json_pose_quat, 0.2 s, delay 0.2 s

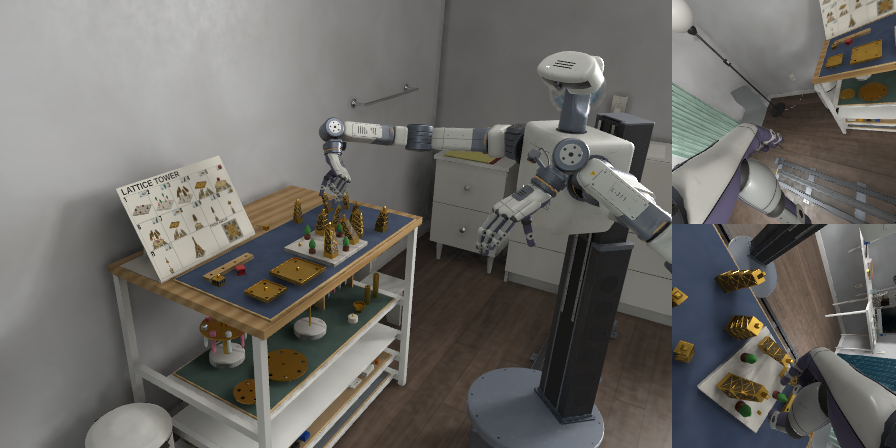R 672 -337 166, 52 13 -84, -67 67 -31, 22, tips 15 21 125, 15 72 125, 6 43 74, -10 40 66, -21 40 59. L 406 363 299, 0 0 -100, -100 0 0, 96, tips 15 12 123, 21 -106 124, 4 -106 125, -13 -107 122, -28 -104 102. Base. Camera 975 1350 806, -18 -90 -40, -98 19 1
{"right": {"position": [0.672, -0.337, 0.166], "rotation": [0.276, -0.401, 0.872, -0.051], "gripper": 0.022, "thumb": [0.015, 0.021, 0.125], "index": [0.015, 0.072, 0.125], "middle": [0.006, 0.043, 0.074], "ring": [-0.010, 0.040, 0.066], "little": [-0.021, 0.040, 0.059]}, "left": {"position": [0.406, 0.363, 0.299], "rotation": [0.000, 0.707, -0.707, 0.000], "gripper": 0.096, "thumb": [0.015, 0.012, 0.123], "index": [0.021, -0.106, 0.124], "middle": [0.004, -0.106, 0.125], "ring": [-0.013, -0.107, 0.122], "little": [-0.028, -0.104, 0.102]}, "base": [0.000, 0.000, 0.000]}

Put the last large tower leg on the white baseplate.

{"right": {"little": [-0.022, 0.040, 0.058]}, "base": [0.016, 0.016, -0.012]}
